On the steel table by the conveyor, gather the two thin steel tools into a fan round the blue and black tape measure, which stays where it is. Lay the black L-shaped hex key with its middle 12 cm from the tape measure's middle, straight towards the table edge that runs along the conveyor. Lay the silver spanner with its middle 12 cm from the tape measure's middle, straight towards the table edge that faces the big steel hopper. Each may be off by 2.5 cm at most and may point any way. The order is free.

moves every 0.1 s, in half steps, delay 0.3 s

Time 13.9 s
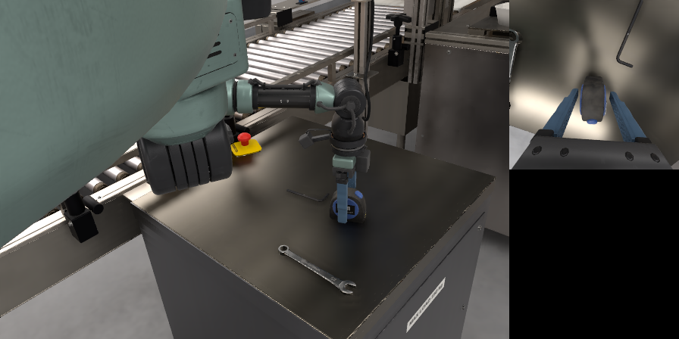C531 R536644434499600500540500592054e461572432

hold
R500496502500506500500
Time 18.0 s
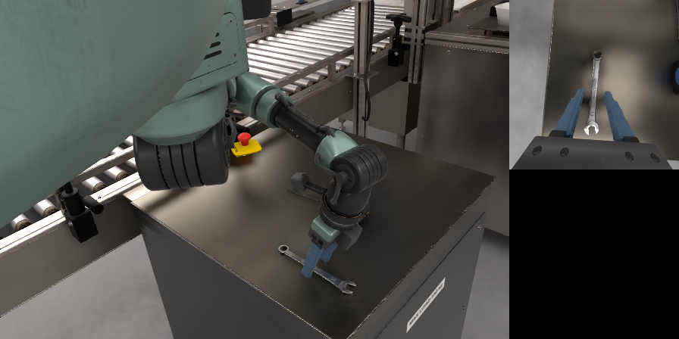C531 R515645396476594524571500570040e481566434

hold
R500502500500500500460
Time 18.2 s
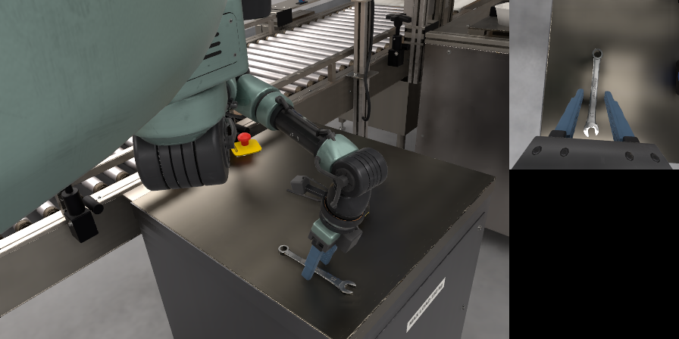C531 R515646396476594524571500570040e481566434

hold
hold
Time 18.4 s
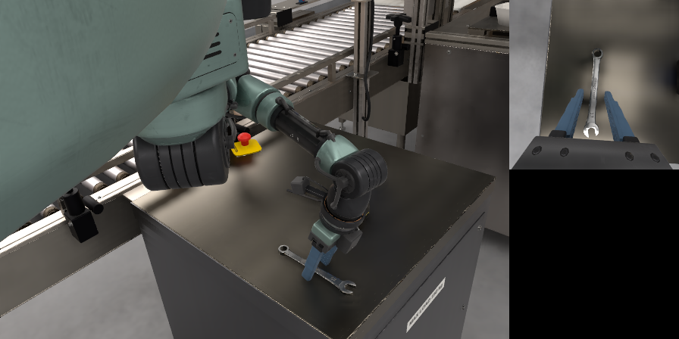C531 R515646396476594524571500570040e481567434

hold
hold
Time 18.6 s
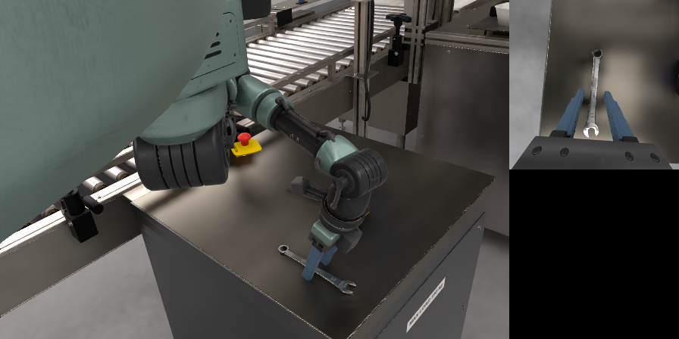C531 R515646396476594525571500570032e481567434

hold
R498494500
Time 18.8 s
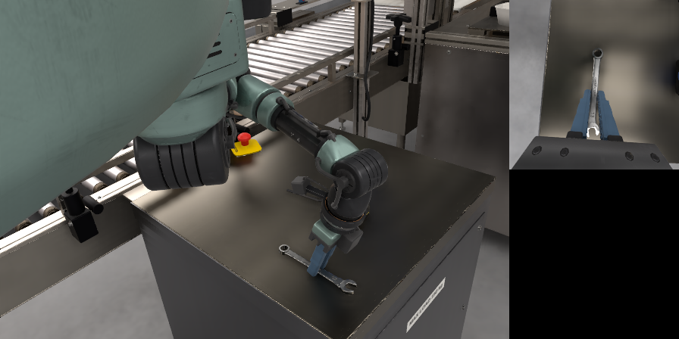C531 R515646396476594525571500570013e481567434

R498482500
R500468500
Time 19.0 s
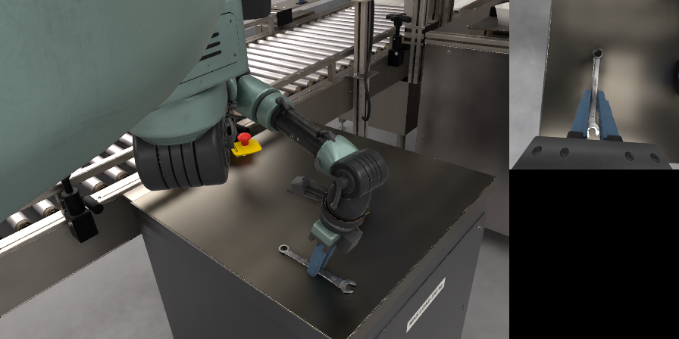C531 R515646396476594525571500570013e481567434

R500458500e498472502
R500462500
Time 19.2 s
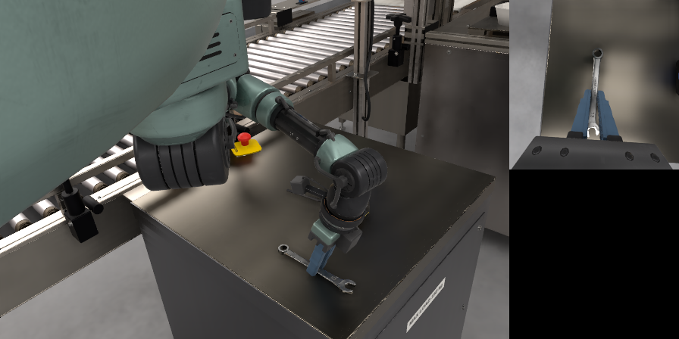C531 R515645396476594524571500570013e481566434

hold
R500496500
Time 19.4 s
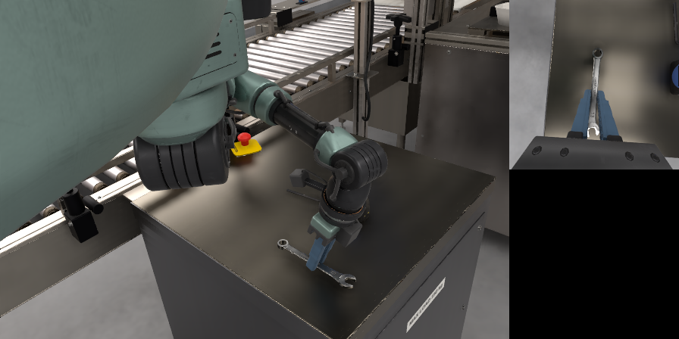C531 R515641396476594524571500570013e480565434

hold
hold
